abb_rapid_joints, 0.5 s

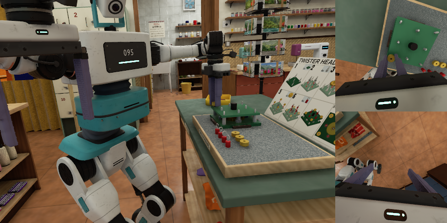R joints -3 109 23 117 -64 99 -147, 330 -386 218, 0 0 -100, 0 -100 0, 128. L joints 89 69 -79 127 -84 98 120, 353 281 103, 0 0 -100, 88 -47 0, 25. Torso joints 272. Base. Camera 707 -564 333, -56 78 -28, 82 57 -6
T_ROB_R: MoveAbsJ [-2.6,108.8,23.3,116.7,-63.7,98.8,-146.9], vmax, fine, tool0;
T_ROB_R: g_MoveTo 128.0;
T_ROB_L: MoveAbsJ [89.2,68.9,-79.5,126.9,-84.5,98.0,120.4], vmax, fine, tool0;
T_ROB_L: g_MoveTo 25.3;
Set_torso [271.7];
Set_base [0.0,0.0,0.0];

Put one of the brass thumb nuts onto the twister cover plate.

T_ROB_R: MoveAbsJ [-2.7,108.5,23.1,117.0,-64.1,98.5,-146.8], vmax, fine, tool0;
T_ROB_L: MoveAbsJ [88.1,69.1,-79.1,127.2,-85.2,97.5,51.7], vmax, fine, tool0;
T_ROB_L: g_MoveTo 1.2;
Set_torso [274.7];
